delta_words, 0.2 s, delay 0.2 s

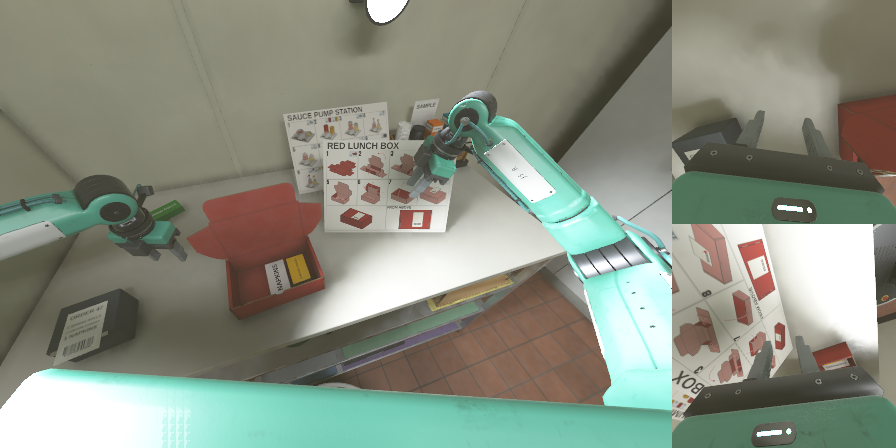R 206 374 474, -27 95 13, -4 13 -99, 34. L -426 477 327, -6 99 10, 100 6 1, 56. Base. Head 3 47. Camera 599, 0 74 68, 100 0 0

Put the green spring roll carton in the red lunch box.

R right 0 open 1 L left 57 away 103 tipnear 1 cw 15 tipright 1 B500500500
